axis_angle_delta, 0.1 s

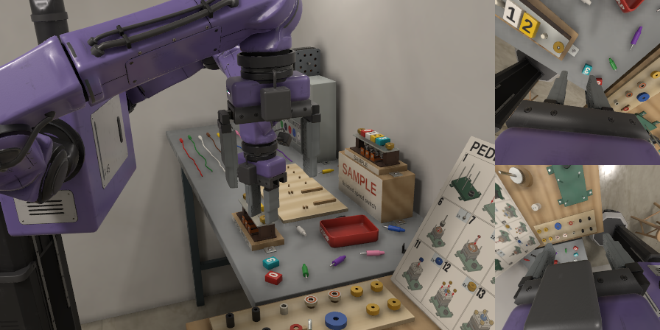R 450 -369 313, 0 0 -100, -97 -23 0, 94. L 433 -68 106, 0 0 -100, 69 -73 -1, 38. Base. Camera 441 -968 545, -3 94 -35, 100 1 -6

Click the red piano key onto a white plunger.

right position: 0.0 0.0 0.0; rotation: 0.96 0.29 0.04 0.1
left position: 0.8 -5.7 -1.3; rotation: -0.05 -0.02 1.00 8.5
base: 0.0 0.0 0.0
